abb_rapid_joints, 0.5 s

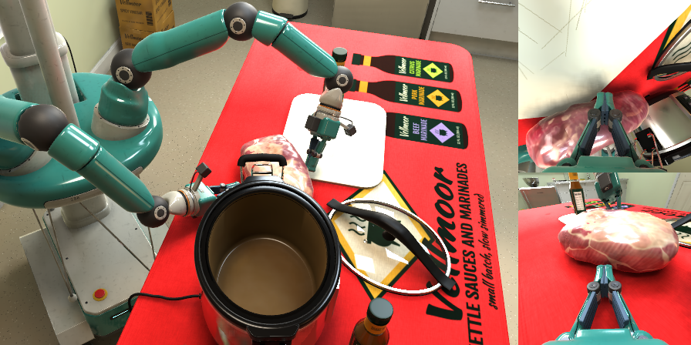R joints -26 70 85 91 49 33, 471 283 36, -8 96 -28, 100 9 0, 0. L joints 46 41 66 24 71 23, 502 493 39, 32 -53 -79, 91 -5 40, 0. Torso joints 404. Camera 1233 -159 970, -59 40 -70, 53 85 3
T_ROB_R: MoveAbsJ [-26.4,70.4,84.7,90.9,49.3,33.4], vmax, fine, tool0;
T_ROB_R: g_MoveTo 0.0;
T_ROB_L: MoveAbsJ [45.8,40.7,66.3,23.9,71.0,23.4], vmax, fine, tool0;
T_ROB_L: g_MoveTo 0.0;
Set_torso [404.1];

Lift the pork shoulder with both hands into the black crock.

T_ROB_R: MoveAbsJ [-28.1,71.4,83.8,92.3,48.3,33.1], vmax, fine, tool0;
T_ROB_R: g_MoveTo 0.4;
T_ROB_L: MoveAbsJ [44.8,36.7,76.5,26.7,66.1,21.2], vmax, fine, tool0;
T_ROB_L: g_MoveTo 0.1;
